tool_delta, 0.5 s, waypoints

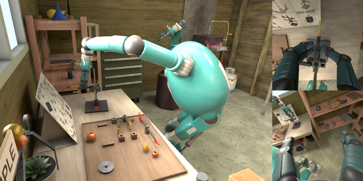R 196 164 1566, -82 50 -29, -21 21 95, 126, tips 0 -75 146, 12 74 147, -12 74 147. L -296 370 988, -18 98 -9, -25 5 97, 20, tips 0 19 146, 12 -18 147, -12 -18 147. Base. Camera 525, 1 37 93, 100 -2 0

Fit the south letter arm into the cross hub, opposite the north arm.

R500500500 L505438450492525471501t500500500i500500500m500499500 B500500500
